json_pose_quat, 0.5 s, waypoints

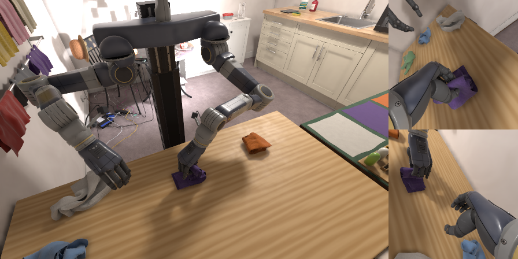R 428 -323 958, 0 0 -100, 81 58 0, 50, tips 15 14 124, 21 79 125, 4 80 125, -13 80 122, -28 82 109. L 421 -73 846, 0 11 -99, -3 99 11, 12, tips 16 -33 123, 21 -60 125, 4 -61 125, -12 -57 122, -28 -90 109. Base. Camera 840 -225 1449, -68 29 -67, 41 91 -3
{"right": {"position": [0.428, -0.323, 0.958], "rotation": [0.000, 0.457, 0.890, 0.001], "gripper": 0.050, "thumb": [0.015, 0.014, 0.124], "index": [0.021, 0.079, 0.125], "middle": [0.004, 0.080, 0.125], "ring": [-0.013, 0.080, 0.122], "little": [-0.028, 0.082, 0.109]}, "left": {"position": [0.421, -0.073, 0.846], "rotation": [0.003, -0.014, 0.998, 0.056], "gripper": 0.012, "thumb": [0.016, -0.033, 0.123], "index": [0.021, -0.060, 0.125], "middle": [0.004, -0.061, 0.125], "ring": [-0.012, -0.057, 0.122], "little": [-0.028, -0.090, 0.109]}, "base": [0.000, 0.000, 0.000]}

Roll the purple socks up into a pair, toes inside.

{"right": {"position": [0.428, -0.323, 0.957], "gripper": 0.051}, "left": {"position": [0.421, -0.090, 0.848], "rotation": [0.003, -0.007, 0.980, 0.198], "gripper": 0.000, "thumb": [0.016, -0.040, 0.121], "index": [0.021, -0.055, 0.124], "middle": [0.004, -0.060, 0.125], "ring": [-0.012, -0.057, 0.121]}}
